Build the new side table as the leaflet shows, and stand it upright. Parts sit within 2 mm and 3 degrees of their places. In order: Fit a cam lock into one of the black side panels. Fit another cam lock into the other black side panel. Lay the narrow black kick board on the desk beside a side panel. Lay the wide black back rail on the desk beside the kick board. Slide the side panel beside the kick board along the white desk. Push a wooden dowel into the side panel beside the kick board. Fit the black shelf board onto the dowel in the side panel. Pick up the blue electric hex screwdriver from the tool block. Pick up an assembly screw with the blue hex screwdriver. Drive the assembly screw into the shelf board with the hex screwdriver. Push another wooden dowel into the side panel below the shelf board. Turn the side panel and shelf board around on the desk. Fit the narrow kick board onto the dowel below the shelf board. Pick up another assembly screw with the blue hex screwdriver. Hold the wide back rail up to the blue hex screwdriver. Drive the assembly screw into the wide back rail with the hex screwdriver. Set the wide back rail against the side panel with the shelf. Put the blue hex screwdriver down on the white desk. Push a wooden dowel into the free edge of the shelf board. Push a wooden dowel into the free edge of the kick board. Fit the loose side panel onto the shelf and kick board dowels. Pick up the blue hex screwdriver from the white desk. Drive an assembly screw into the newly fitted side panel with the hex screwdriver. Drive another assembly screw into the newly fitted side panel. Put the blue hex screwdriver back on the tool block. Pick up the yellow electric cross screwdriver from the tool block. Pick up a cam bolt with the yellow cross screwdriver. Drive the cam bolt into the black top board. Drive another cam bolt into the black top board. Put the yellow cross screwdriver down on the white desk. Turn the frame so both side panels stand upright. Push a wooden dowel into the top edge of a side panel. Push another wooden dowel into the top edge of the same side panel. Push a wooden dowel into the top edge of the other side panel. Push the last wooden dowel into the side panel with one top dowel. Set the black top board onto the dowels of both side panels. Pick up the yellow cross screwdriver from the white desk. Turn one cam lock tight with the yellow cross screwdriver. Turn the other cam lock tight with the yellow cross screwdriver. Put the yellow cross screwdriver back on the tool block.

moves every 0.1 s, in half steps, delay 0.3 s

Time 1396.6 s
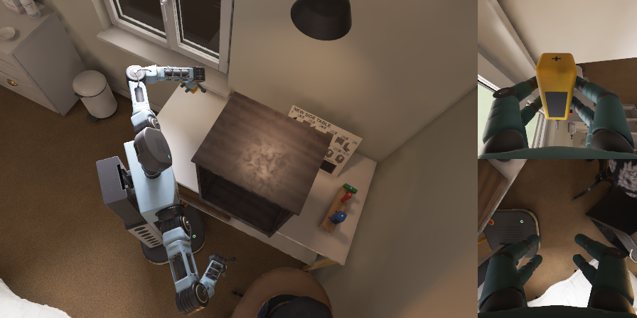C566 R507925279500600500533500405050t518467631i519533631m481533632r481467631e483806242 L461875524469586541434512426034t519524630i519474631m481474631r481525630e403814483

L442572518540482516500e488618463
L430560509533480514500e482594463
L439542505525484511500t500463481i500554454m500554455e481566469
L459522501e486538480
L479508500
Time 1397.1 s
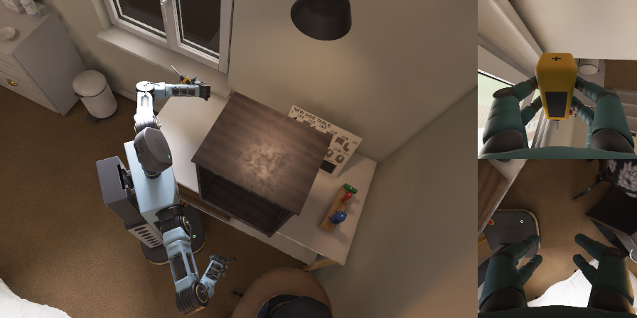C566 R507925279500600500533500405050t518467631i519533631m481533632r481467631e483806242 L459890532458565563433525430034t519524630i519474631m481474631r481525630e409841482

hold
L496498498501498502500
hold
hold
L495486491507500496500
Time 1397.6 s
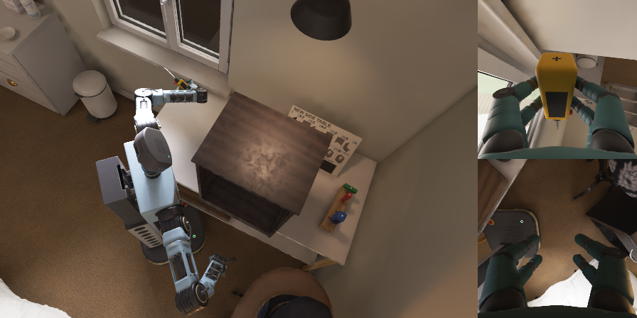C566 R507925279500600500533500405050t518467631i519533631m481533632r481467631e483807242 L452895532452558566436528428034t519525630i519474631m481474631r481525630e406849478

L491474486516500492500
L485458479526498484500
L479448475531496481500
L478442471536496478500
L478438471539496478500
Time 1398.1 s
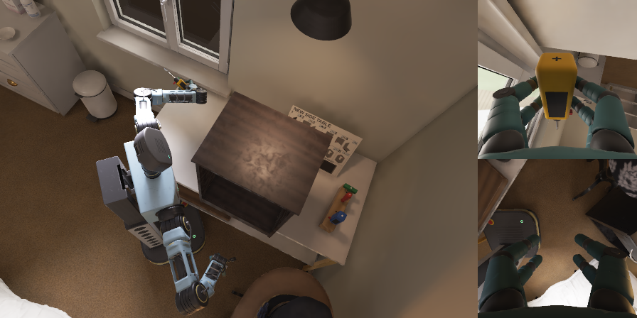C566 R507925279500600500533500405050t518467631i519533631m481533632r481467631e483807242 L452893531453556568438533429034t519525630i519474631m481474631r481525630e405849478

L477438470539496478500
L476438471542496478500
L474438472542494478500
R499500498 L474438472542494478500
L474440472542494478500e469540460
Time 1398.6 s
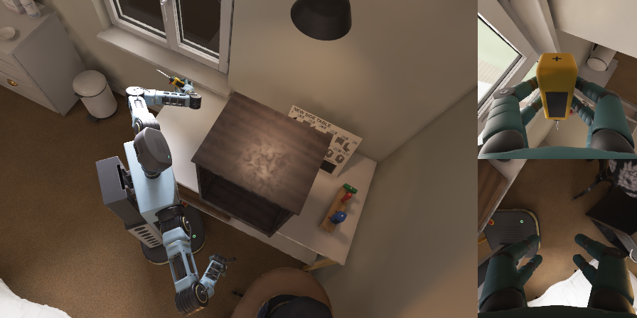C566 R507925279500600500533500405050t518467631i519533631m481533632r481467631e483807242 L448881526459544580446559440034t519525630i519474631m481474631r481525631e396845476

L476440471541494481500e471554453
L476442471541494481500e476560447
L476440471543492482500e480548454
L476442471544492481500e484538459
L476440471544492481500e485530466
